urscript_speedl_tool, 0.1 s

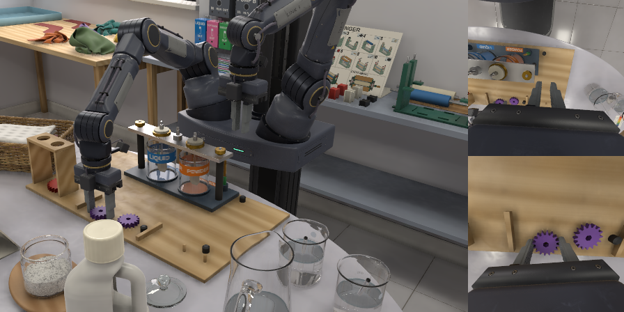R -304 632 1054, 0 100 0, 88 0 -47, 51. L 35 413 1108, 0 100 0, 81 0 -59, 17. Base. Camera 1385, 2 41 91, 100 -5 0

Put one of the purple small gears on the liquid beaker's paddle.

speedl(in_tool([0.035, 0.004, -0.150, 0.00, 0.00, 0.00]), a=5) # right
rq_move(159) # right
speedl(in_tool([0.000, 0.000, 0.000, 0.00, 0.00, 0.00]), a=5) # left
rq_move(215) # left
set_base([0.000, 0.000, 0.00])
